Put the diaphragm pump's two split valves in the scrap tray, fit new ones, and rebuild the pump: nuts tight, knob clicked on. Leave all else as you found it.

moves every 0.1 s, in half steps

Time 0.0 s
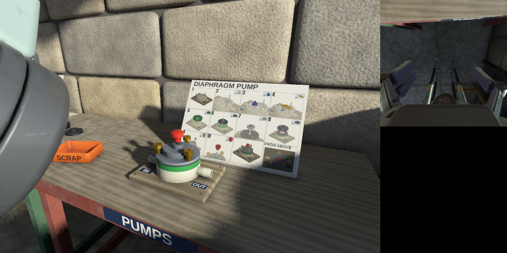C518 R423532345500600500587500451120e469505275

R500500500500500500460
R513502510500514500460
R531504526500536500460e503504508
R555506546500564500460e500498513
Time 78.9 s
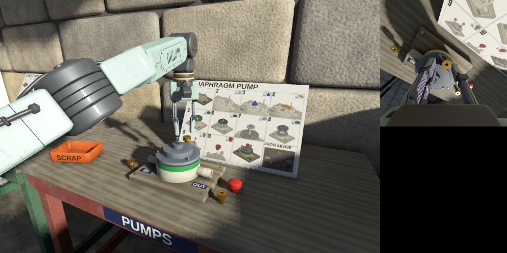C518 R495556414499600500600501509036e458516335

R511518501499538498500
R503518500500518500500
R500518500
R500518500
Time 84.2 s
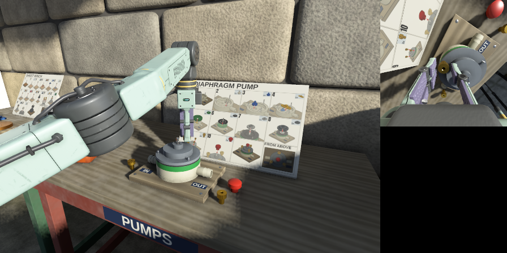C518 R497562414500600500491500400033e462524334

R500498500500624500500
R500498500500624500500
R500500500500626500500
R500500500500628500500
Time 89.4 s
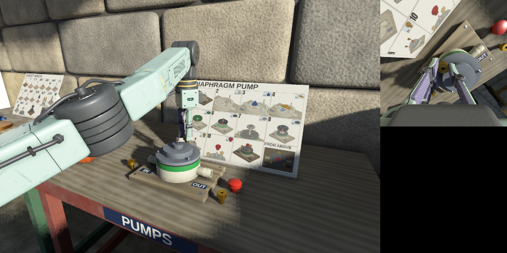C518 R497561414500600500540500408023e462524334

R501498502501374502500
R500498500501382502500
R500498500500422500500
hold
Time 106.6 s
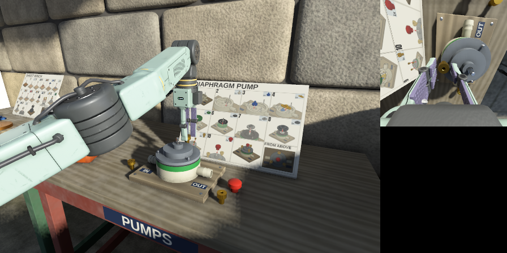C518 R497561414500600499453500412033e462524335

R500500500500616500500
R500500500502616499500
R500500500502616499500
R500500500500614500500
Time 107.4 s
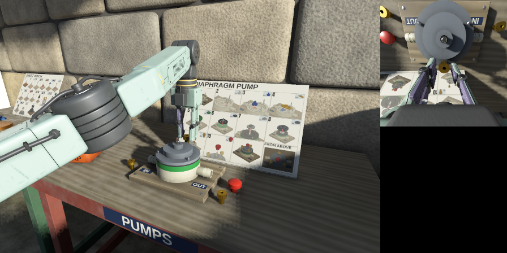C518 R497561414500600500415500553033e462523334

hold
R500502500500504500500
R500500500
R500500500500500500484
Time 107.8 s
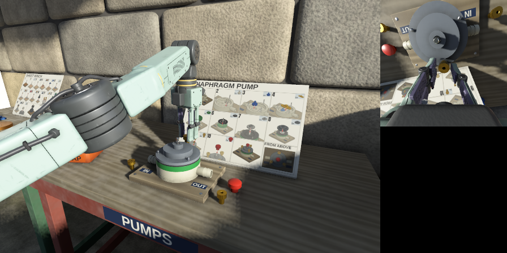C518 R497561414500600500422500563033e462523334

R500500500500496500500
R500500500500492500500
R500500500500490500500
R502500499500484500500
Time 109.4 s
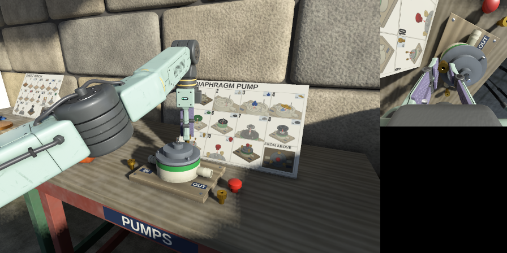C518 R497561414500600500503500400023e462524335

R501496502500388500500
R501496502500388500500
R501498502500386500500
R500498500502394499500
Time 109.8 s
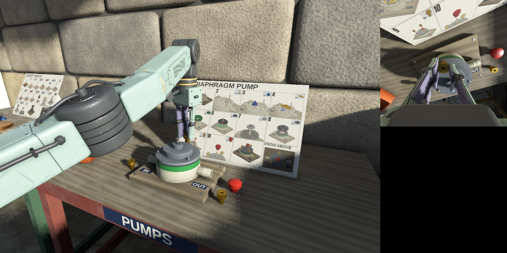C518 R497560414500600500574500433023e462525335

R500498500500430500500
hold
hold
hold
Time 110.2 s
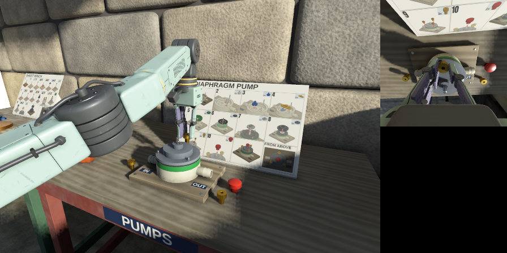C518 R497560414500600500586500449023e462525335

R500486500
R497474500500502500500
R490460503500512500500
R478456507500522500500
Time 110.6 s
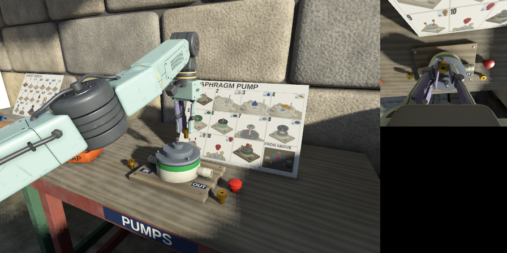C518 R496554415500600500583500445023e459523337

R453476515500528500500
R431508522500532500500
R414536527500536500500
R404548530500540500500
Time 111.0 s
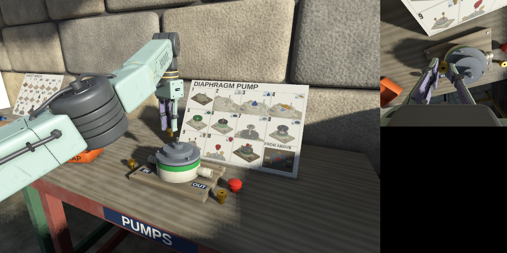C518 R481557420501600500568499426023e460522336

R401552530500540500500e507514499
R404556530501540502500e502514506
R414566527501542502500
R431572522500542503500
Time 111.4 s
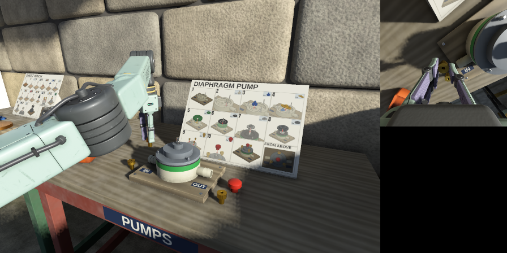C518 R462569426501600500543500410023e461525337

R451570516500536503500
R476558509501526502500
R493538501500514500500
R500524500
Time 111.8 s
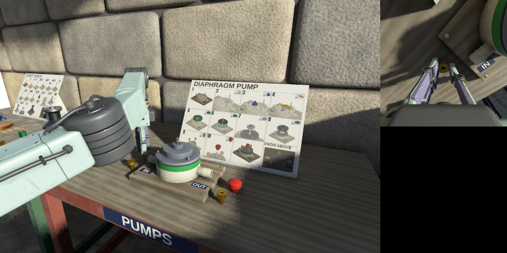C518 R457580427500600499528499404023e462531338

R500514500
R500510500
R502506499
hold
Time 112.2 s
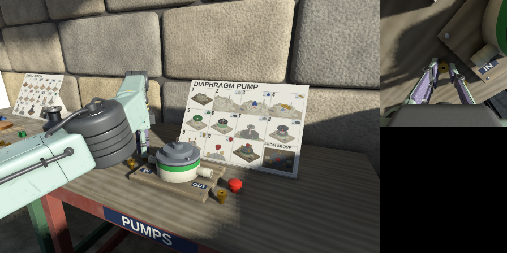C518 R457582427500600499528499404023e462532338

hold
hold
R498500501501500502510
R498500501501500502509
R500500500
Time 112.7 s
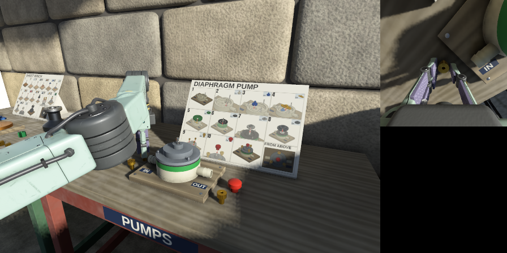C518 R457582427499600500528500404032e462532338

hold
R500494500
R500482500
R508460494500510500500
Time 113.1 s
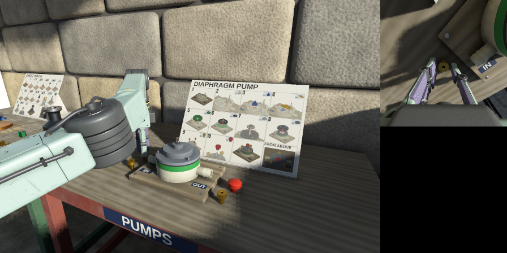C518 R457580427499600500528500404032e462531338

R523434481499526498500
R547422463499540498500
R566426448500546500500
R580436436500546500500
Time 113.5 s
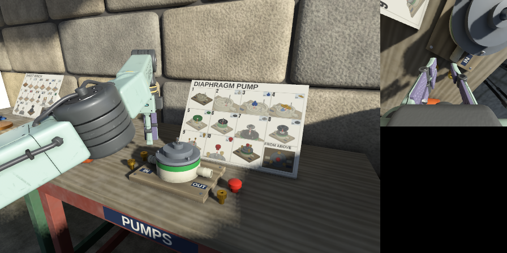C518 R468565419500600500500500400032e464524332

R584442433500544500500
R580444436500544500500
R578448438500544500500
R566464448500540500500
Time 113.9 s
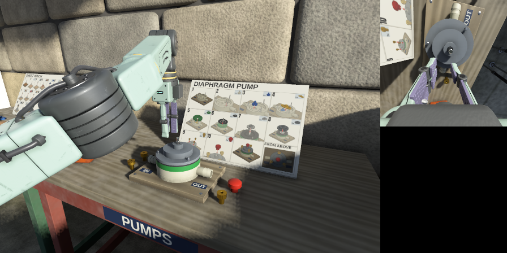C518 R484554405500600501469501405032e468518321

R553488458498536501500
R531510475497524500500
R514526489499512498500
R502530499
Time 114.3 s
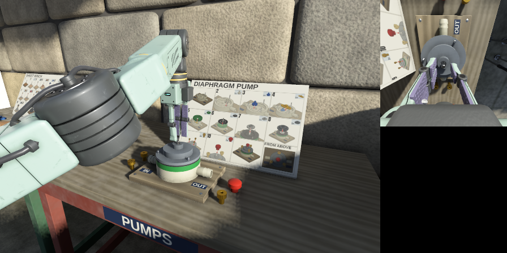C518 R490556401500600500455500411032e470518316

R500526500
R498518501
hold
R500502500
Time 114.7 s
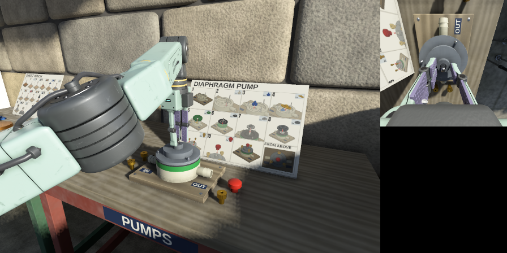C518 R490559401500600500455500411032e471520315

hold
hold
R500500500500500500468
hold
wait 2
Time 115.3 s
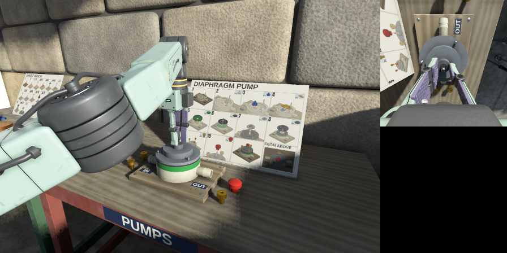C518 R490559401500600500455500411021e471520315

hold
hold
hold
hold
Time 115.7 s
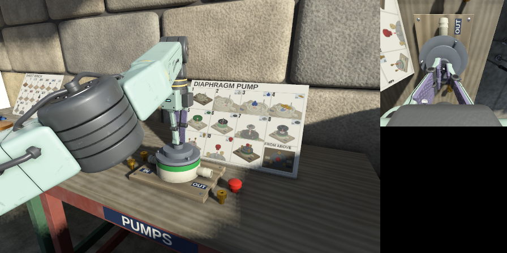C518 R490559401500600500455500411010e471520315

hold
hold
R500492500
R500480500
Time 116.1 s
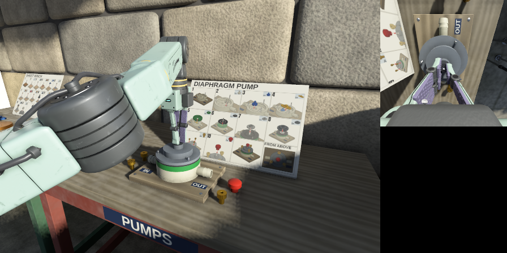C518 R490559401500600500455500411010e471519315

R498466501
R498458501
R500446500
R502432499
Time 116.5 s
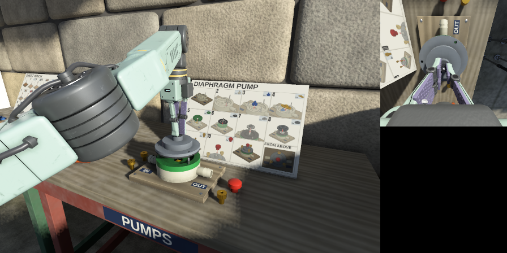C518 R490551401500600500455500411010e468516317

R508430494
R523444481
R547466463
R568488444
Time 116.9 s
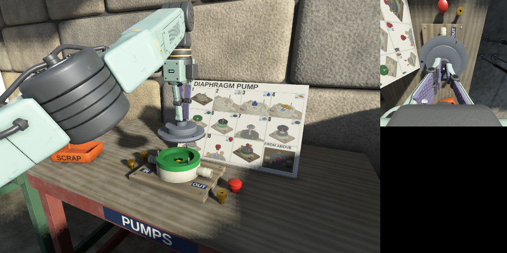C518 R495540397500600500455500411010e466512318

R582510432
R584528433
R584540433
R580548434
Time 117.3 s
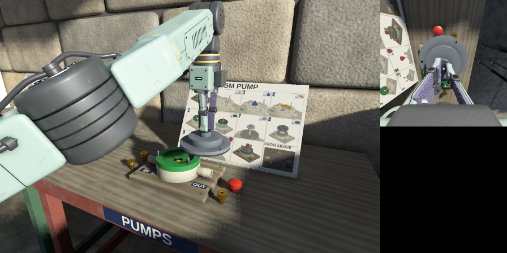C518 R512545383500600500455500411010e471515308

R580552434
R580554434
R578552438
R578552438
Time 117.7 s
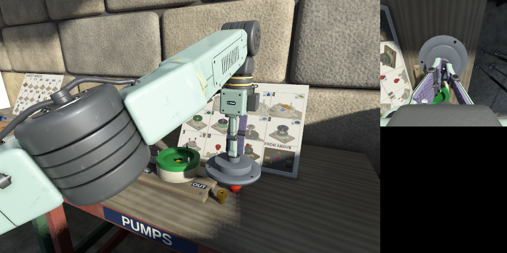C518 R528556369500600500455500411010e475521301

R572554440
R561560449
R543558464
R525554480
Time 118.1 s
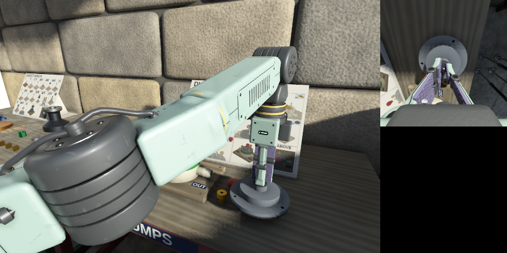C518 R541569359500600500455500411009e478527296

R509540493
R503526498
R502514499
R500512500
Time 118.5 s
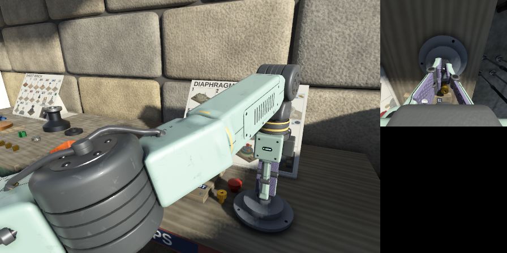C518 R542575357500600500455500411009e480531294

R498508501
R498502501
hold
hold
R500500500500500500529
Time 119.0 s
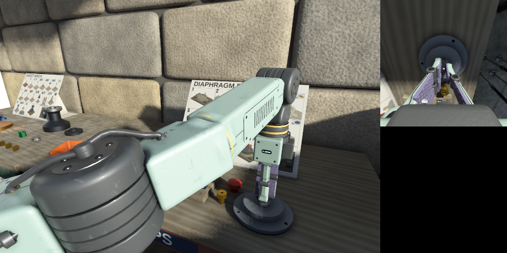C518 R542577358500600500455500411009e480531294

hold
hold
hold
hold
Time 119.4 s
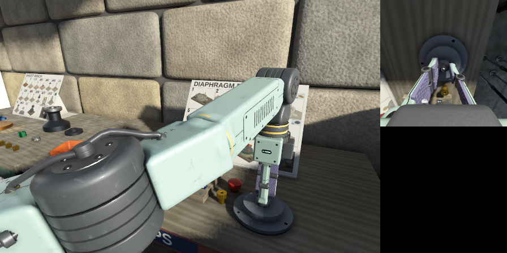C518 R542577357500600500455500411029e480531294

hold
hold
hold
R500490500
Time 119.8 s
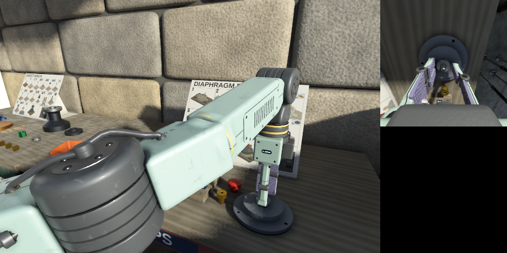C518 R542576357500600500455500411039e480531294

R500472500
R489454506
R471444515
R447450527
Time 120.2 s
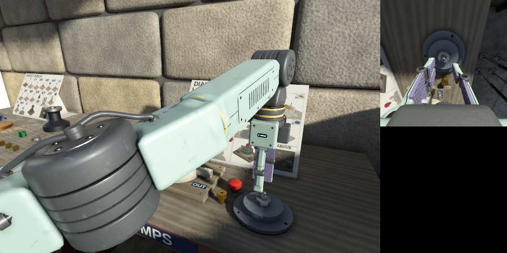C518 R539567360500600500455500411039e478527296

R422466540
R405482548
R400492551
R399494550e493482495
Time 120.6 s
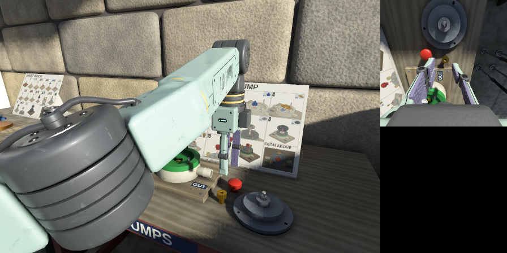C518 R519563370501600500455500411039e478523292

R399494550
R397494554
R397496554
R402500550
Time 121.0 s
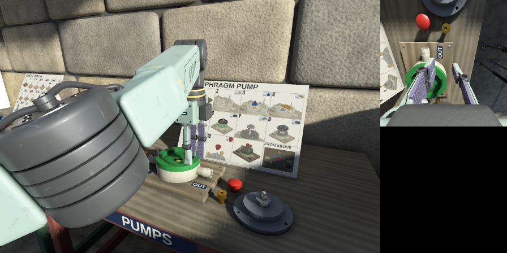C518 R498562380501600499455500411039e476520294

R403506549
R423520541
R448536528
R474542513
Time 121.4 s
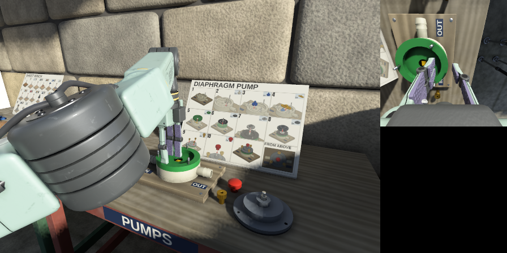C518 R484567388501600499455500411039e475520299

R489534506
R498522501
R502516499
R502512499
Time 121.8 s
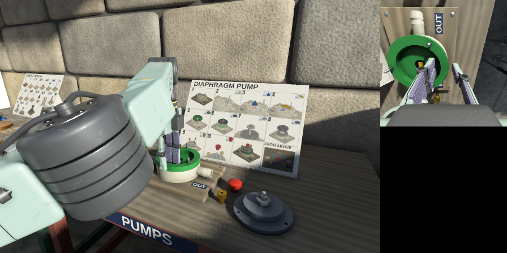C518 R484572388500600500455500411039e476523299

hold
hold
hold
R500500500500500500474
hold
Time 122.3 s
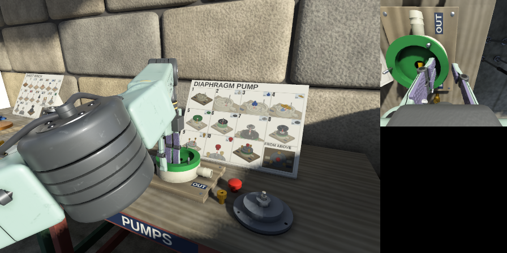C518 R484572388500600500455500411034e476523299

hold
hold
hold
hold
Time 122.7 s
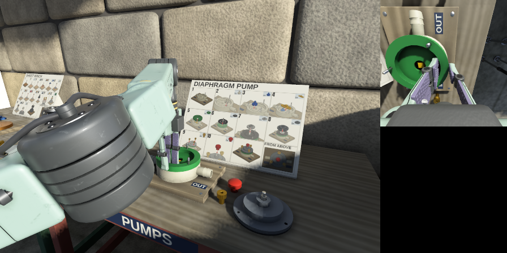C518 R484572388500600500455500411023e476523299

hold
hold
R500492500
R500478500
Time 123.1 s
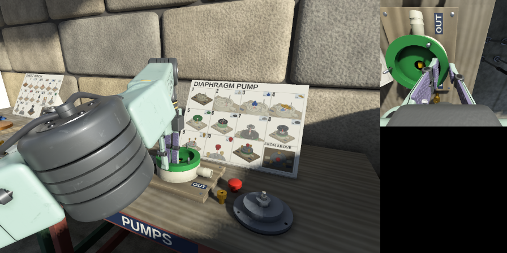C518 R484571388500600499455499411022e476523299

R500460500
R500448500
R493446511
R482452529
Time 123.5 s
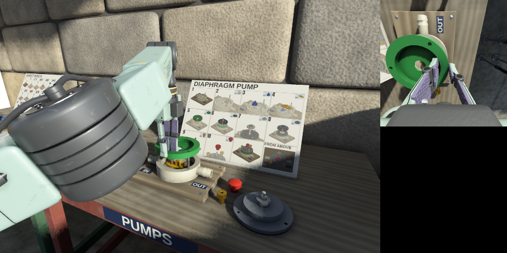C518 R483561390500600499455499411022e475519301

R468468553
R451490577
R441508593
R440520599
